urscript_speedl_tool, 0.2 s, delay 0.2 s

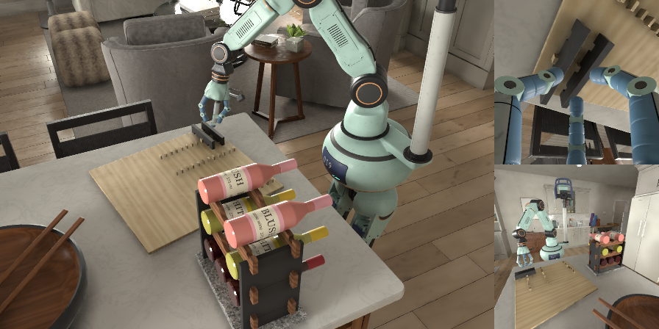R -136 861 1412, -21 97 -14, -79 -25 -56, 36, tips 0 -26 147, 22 13 147, -23 13 147. Base. Camera 954, -1 60 80, 100 2 0

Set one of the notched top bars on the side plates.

speedl(in_tool([-0.001, -0.012, 0.040, 0.00, 0.00, 0.00]), a=5)
rq_move(199)
set_thumb([0.000, -0.033, 0.015])
set_index([0.027, 0.015, 0.014])
set_middle([-0.028, 0.016, 0.015])
set_base([0.000, 0.000, 0.00])
